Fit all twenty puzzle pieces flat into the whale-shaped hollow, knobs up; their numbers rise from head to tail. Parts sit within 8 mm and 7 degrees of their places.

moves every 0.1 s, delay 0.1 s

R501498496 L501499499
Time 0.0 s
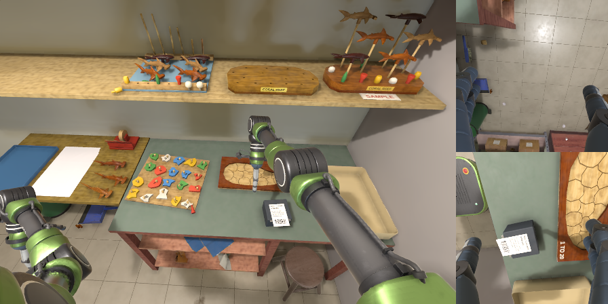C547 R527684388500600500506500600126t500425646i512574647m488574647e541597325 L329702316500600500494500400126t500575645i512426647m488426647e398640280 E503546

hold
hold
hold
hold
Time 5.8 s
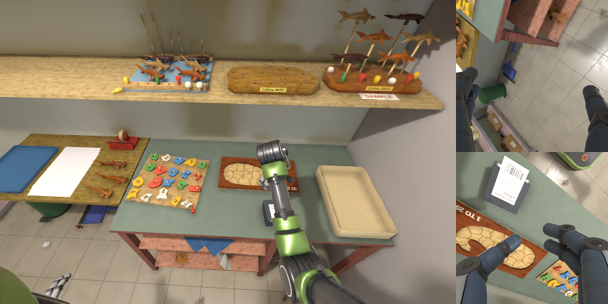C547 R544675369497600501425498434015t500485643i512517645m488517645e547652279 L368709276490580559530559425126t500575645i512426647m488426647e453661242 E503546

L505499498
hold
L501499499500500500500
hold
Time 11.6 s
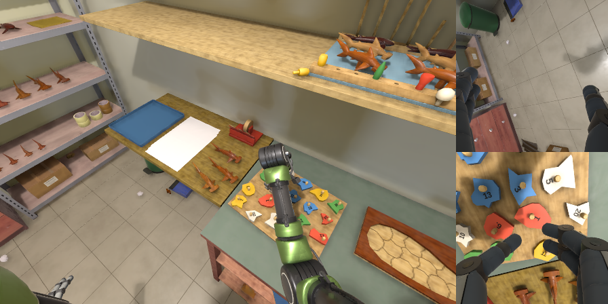C547 R546674367500600500426500433025t500478645i512521646m488521646e548652276 L370709274490579560531560426126t500575645i512426647m488426647e456661241 E503546

hold
hold
hold
hold
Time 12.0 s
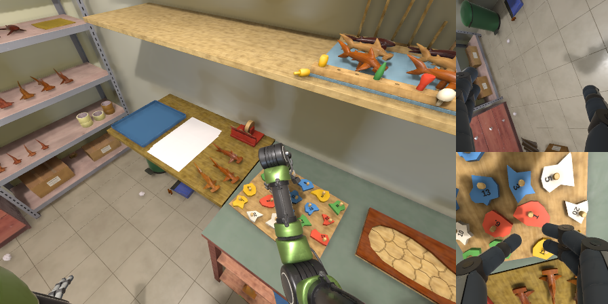C547 R546674368500600500426500432025t500478645i512521646m488521646e547652278 L369709275490579560531560426126t500575645i512426647m488426647e454661242 E503546

hold
hold
hold
hold
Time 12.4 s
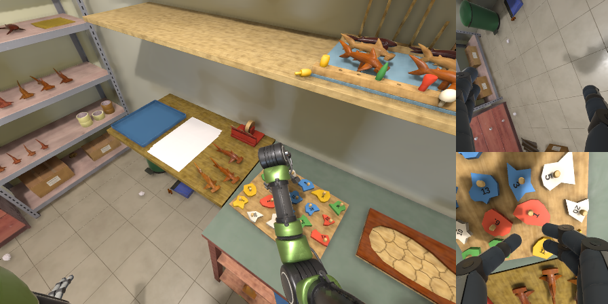C547 R546674368500600500426500433025t500478645i512521646m488521646e547652277 L369709275490579560531560426126t500575645i512426647m488426647e455661242 E503546

hold
hold
hold
E493502
E470508
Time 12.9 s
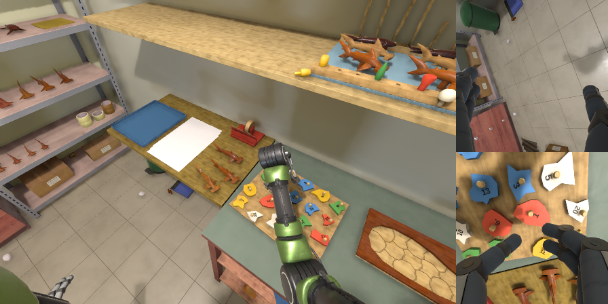C547 R546674368500600500426500432025t500478645i512521646m488521646e547652278 L369709275490579560531560426126t500575645i512426647m488426647e455661242 E503546

E438517
E406526
E388531
E391531
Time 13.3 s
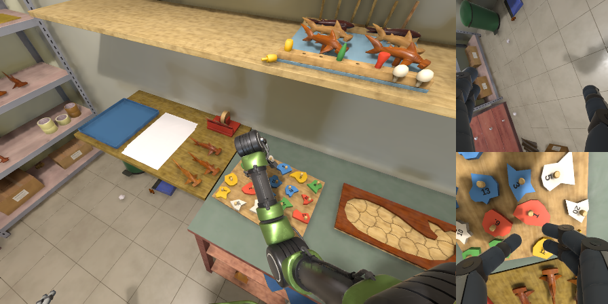C551 R509672376500600500446500416025t500478645i512521646m488521646e533651289 L362707242475579555549560436126t500575645i512426647m488426647e453660231 E489550

E414524
hold
hold
hold
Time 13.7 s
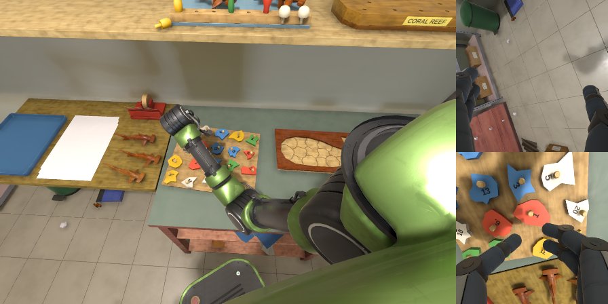C556 R458671372500600500477500403025t500478645i512521646m488521646e511649299 L366705196458579544567560457126t500575645i512426647m488426647e455658217 E469556

hold
hold
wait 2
R501510500500501500500
R501522501500502500500
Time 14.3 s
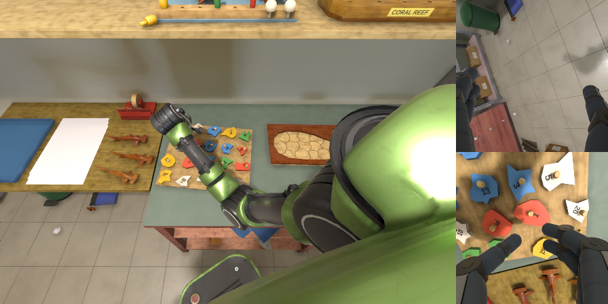C557 R456670372500600500479500402025t500478645i512521646m488521646e510649299 L366705194457579543568560458126t500575645i512426647m488426647e455658216 E468556

R501539502500503500500
R501549503500504500500
R501548502
R501539502500503500500
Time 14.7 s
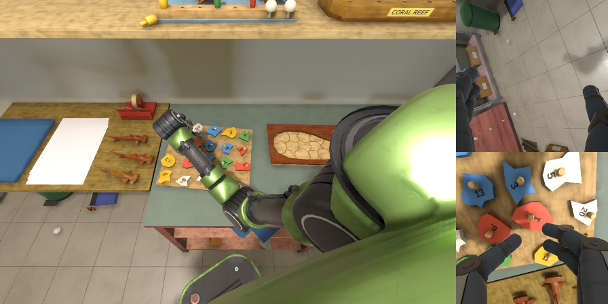C557 R456682372500600500476500403025t500478645i512521646m488521646e511650297 L366705194457579543568560458126t500575645i512426647m488426647e455658216 E468556

R501524501
hold
hold
R501501499
